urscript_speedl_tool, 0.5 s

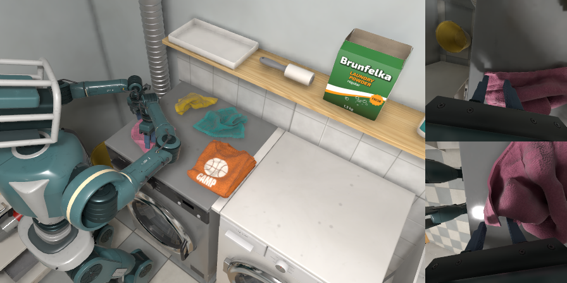R -263 1103 970, -8 97 -25, 32 26 91, 44. L -323 1113 1130, 0 100 0, 80 0 -60, 32. Base. Camera 1998, 1 75 66, 100 -1 0

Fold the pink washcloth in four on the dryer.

speedl(in_tool([0.000, -0.001, 0.003, 0.00, 0.00, 0.00]), a=5) # right
rq_move(153) # right
speedl(in_tool([0.000, 0.000, 0.003, 0.00, 0.00, 0.00]), a=5) # left
rq_move(180) # left
set_base([0.000, 0.000, 0.000])
